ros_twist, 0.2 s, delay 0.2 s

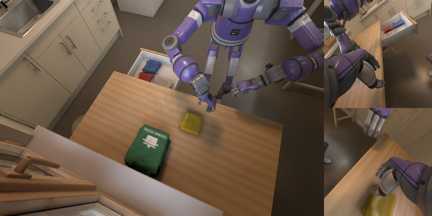R 547 -139 922, 1 -23 -97, 18 96 -22, 40, tips 15 19 124, 21 74 125, 4 74 126, -13 75 121. L 437 56 933, 1 0 -100, -13 99 0, 40, tips 15 -19 124, 21 -75 125, 4 -74 125, -13 -75 121. Base. Camera 1017 -227 1816, -41 -16 -90, -19 98 -8

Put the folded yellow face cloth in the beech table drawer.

right_twist: {linear: {x: 0.140, y: -0.021, z: -0.084}, angular: {x: -0.02, y: -0.10, z: -0.04}}
right_gripper: {position: 0.040}
right_thumb: {thumb_x: 0.000, thumb_y: 0.000, thumb_z: 0.000}
right_index: {index_x: 0.000, index_y: 0.000, index_z: 0.000}
right_middle: {middle_x: 0.000, middle_y: 0.000, middle_z: 0.000}
right_ring: {ring_x: 0.000, ring_y: 0.000, ring_z: 0.000}
left_twist: {linear: {x: 0.000, y: 0.000, z: 0.000}, angular: {x: 0.00, y: 0.00, z: 0.00}}
left_gripper: {position: 0.040}
left_thumb: {thumb_x: 0.000, thumb_y: 0.000, thumb_z: 0.000}
left_index: {index_x: 0.000, index_y: 0.000, index_z: 0.000}
left_middle: {middle_x: 0.000, middle_y: 0.000, middle_z: 0.000}
left_ring: {ring_x: 0.000, ring_y: 0.000, ring_z: 0.000}
cmd_vel: {linear: {x: 0.000, y: 0.000}, angular: {z: 0.00}}
